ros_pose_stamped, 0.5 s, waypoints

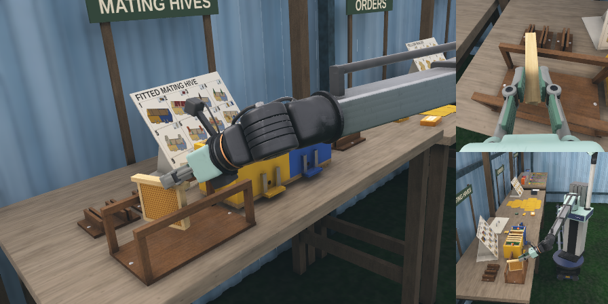R 1179 94 157, 61 -66 -44, -73 -68 0, 19. Camera 1206 748 408, -19 -93 -31, -97 23 -10
pose: {position: {x: 1.1794, y: 0.0944, z: 0.1574}, orientation: {x: 0.778, y: -0.341, z: 0.484, w: 0.210}}
gripper: {position: 0.0186}

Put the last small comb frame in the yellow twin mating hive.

pose: {position: {x: 1.0343, y: 0.0095, z: 0.2793}, orientation: {x: 0.723, y: -0.441, z: 0.455, w: 0.274}}
gripper: {position: 0.0000}
